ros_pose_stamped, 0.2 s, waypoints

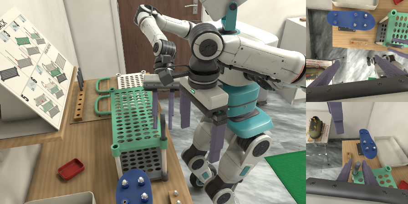R 465 232 275, 33 62 -71, 88 -47 0, 36. L 439 399 345, 0 0 -100, 0 -100 0, 128. Base. Camera 709 802 786, -29 -78 -56, -92 39 -5
right_pose: {position: {x: 0.4649, y: 0.2320, z: 0.2750}, orientation: {x: -0.793, y: -0.475, z: -0.328, w: 0.197}}
right_gripper: {position: 0.0357}
left_pose: {position: {x: 0.4386, y: 0.3993, z: 0.3451}, orientation: {x: 1.000, y: 0.001, z: 0.001, w: 0.000}}
left_gripper: {position: 0.1280}
base: {forward: 0.0000, left: 0.0000, turn_left: 0.000}

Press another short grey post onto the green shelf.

right_pose: {position: {x: 0.4650, y: 0.2323, z: 0.2754}, orientation: {x: -0.793, y: -0.474, z: -0.328, w: 0.197}}
left_pose: {position: {x: 0.4388, y: 0.3996, z: 0.3447}, orientation: {x: 1.000, y: 0.001, z: 0.000, w: 0.000}}
